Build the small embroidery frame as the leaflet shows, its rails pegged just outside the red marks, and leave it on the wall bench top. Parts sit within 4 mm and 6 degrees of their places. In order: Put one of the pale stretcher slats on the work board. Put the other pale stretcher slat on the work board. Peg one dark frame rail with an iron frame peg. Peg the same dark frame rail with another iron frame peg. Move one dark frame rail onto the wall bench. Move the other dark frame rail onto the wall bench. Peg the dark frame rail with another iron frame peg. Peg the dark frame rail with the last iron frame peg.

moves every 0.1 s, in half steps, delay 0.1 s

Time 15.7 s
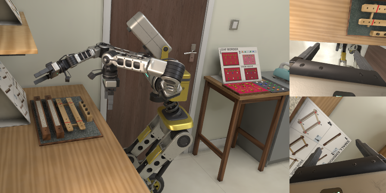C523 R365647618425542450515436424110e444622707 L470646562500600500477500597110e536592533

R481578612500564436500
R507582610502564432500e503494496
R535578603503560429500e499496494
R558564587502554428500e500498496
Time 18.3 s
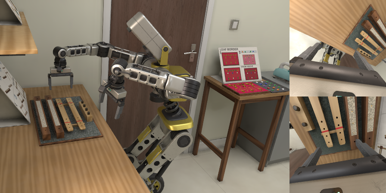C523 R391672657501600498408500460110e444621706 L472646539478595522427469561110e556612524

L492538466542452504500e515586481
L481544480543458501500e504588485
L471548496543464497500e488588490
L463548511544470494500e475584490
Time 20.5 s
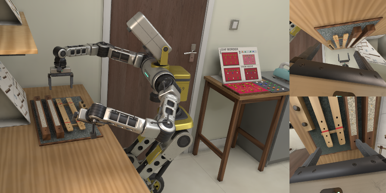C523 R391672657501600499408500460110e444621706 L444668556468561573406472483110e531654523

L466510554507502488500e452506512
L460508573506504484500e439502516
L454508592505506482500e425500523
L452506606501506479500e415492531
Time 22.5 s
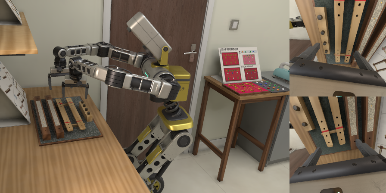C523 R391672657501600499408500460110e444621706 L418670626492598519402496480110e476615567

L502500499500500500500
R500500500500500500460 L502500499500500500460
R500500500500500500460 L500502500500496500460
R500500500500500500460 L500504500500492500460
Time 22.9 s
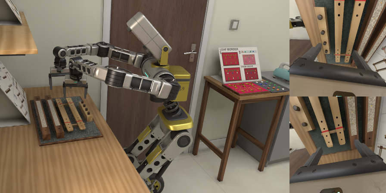C523 R391672657501600499408500460062e444621706 L418671626492598519403496478059e476615567

R500500500500500500479 L500510500501486497480
L499516498502480495500
L500534500502478495500
L500552500501480497500
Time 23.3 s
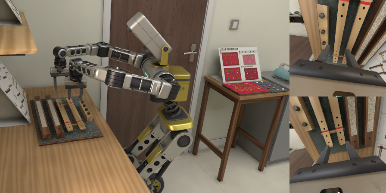C523 R391672657501600499408500460050e444621706 L418675626492598519406499466050e476617567

L502554499501486497500
R500500500499502503500 L499542498
L500526500
R500498500500500500500
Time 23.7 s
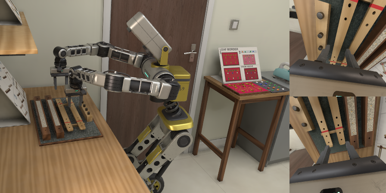C523 R391672657500600498408499461050e444620707 L418684626492598519408500460050e475622567

hold
hold
L500502500
L497512499
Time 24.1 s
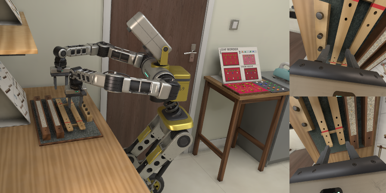C523 R391672657500600498408500461050e444620707 L418684626492598519408500460050e475622567

L496524497
L497534499
L498540501e497512504
L500538500
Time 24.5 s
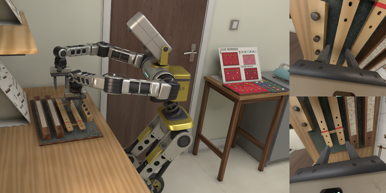C523 R391672657500600498408500461050e444620707 L417691626492598519408500460050e474625567

L500528500
hold
L500504500
hold
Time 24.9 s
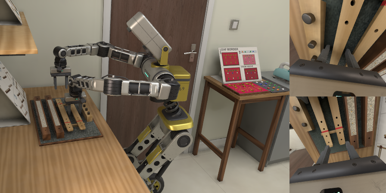C523 R391672657500600498408500461050e444620707 L417695626492598519408500460050e474626567

L500500500500498500460
L500500500500498500460
L500500500500500500460
L500500500500500500490
L500490500500500500490
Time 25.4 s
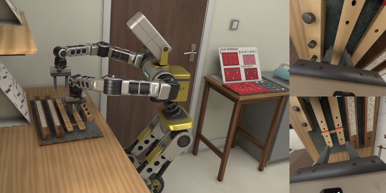C523 R391672657500600498408500461050e444620707 L417695626492598519408500460029e474626567

L500474500500500500490
L503452496500504500500
L509434491500508500500
L519442484500516500500
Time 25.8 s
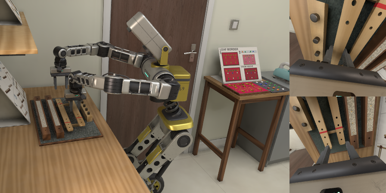C523 R391672657500600498408500461050e444620707 L418686625492598519407500462029e475622566

L531472476500528500500
R501502497500500500491 L537494471500534500500
R503502492 L538500468500536500500
R506500484 L540500467502536499500e522498463
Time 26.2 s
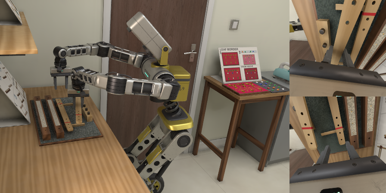C523 R391672656500600498408500461041e444621706 L425682619496598520401499485029e479621558

R506500477 L540500467502534499500
R510500471 L538500468500534500500
R512502465 L538500468499534498500
R513504458 L538500468499536498500
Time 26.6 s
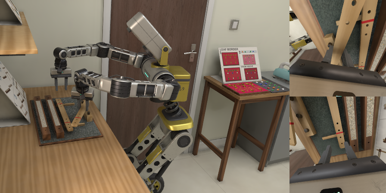C523 R393672650500600498408500461041e444621702 L434682612502598521401500512029e484621550

R515502453 L538498468500536500500
R518502451e502496468 L539500465500534500500
R518502451e502494463 L539500465500534500500
R516502450 L540500467499536498500
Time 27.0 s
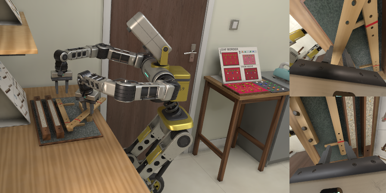C523 R397673640500600498408500461041e444620695 L442682604507598520407499538029e490622543

R516502450 L538500468499536498500
R517504452 L538500468500534500500
R517506452500498500500 L539500465500534500500
R515508453 L539500465500534500500
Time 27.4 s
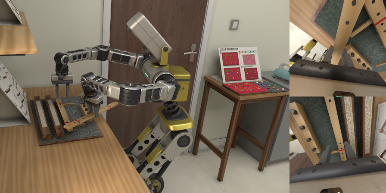C523 R401674628501600498408500460041e445622686 L452682596513598516423499564029e496624537

R513514458 L537500466500534500500
R511520463 L537500466499534498500e528496480
R510526471 L537500466499536498500
R507530479 L538498468500534500500
